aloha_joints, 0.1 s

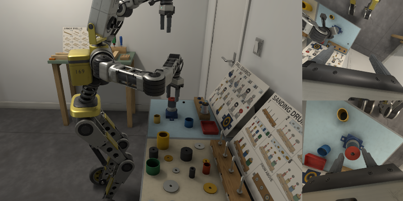R joints 85 54 -82 114 90 -96 35, 404 -214 113, 0 0 -100, -41 91 0, 55. L joints 151 -16 -138 38 -9 109 -139, 401 -47 452, 0 0 -100, 0 100 0, 110. Torso joints 373. Base. Camera 38 -1248 613, 21 88 -43, 97 -23 0
[2.635, -0.288, -2.408, 0.665, -0.150, 1.911, -2.423, 1.00, 1.492, 0.938, -1.424, 1.981, 1.563, -1.668, 0.619, 0.50, 0.373, 0.000, 0.000, 0.000]

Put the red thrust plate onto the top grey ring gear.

[2.635, -0.287, -2.407, 0.666, -0.150, 1.910, -2.423, 1.00, 1.496, 0.938, -1.423, 1.981, 1.567, -1.670, 0.620, 0.50, 0.373, 0.000, 0.000, 0.000]
